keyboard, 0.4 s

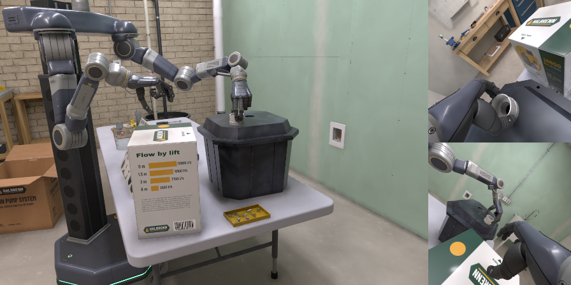R -195 172 1085, 38 91 18, 82 -42 38, 67, tips 15 6 125, 24 88 125, 7 87 125, -10 40 66, -21 39 59. L 85 256 1244, 0 100 0, -2 0 100, 45, tips 29 -16 124, 23 -77 125, 5 -75 124, -10 -43 56, -22 -42 51. Base. Camera 1107, -1 28 96, 100 4 0

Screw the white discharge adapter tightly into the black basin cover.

L> r9 q7 x14
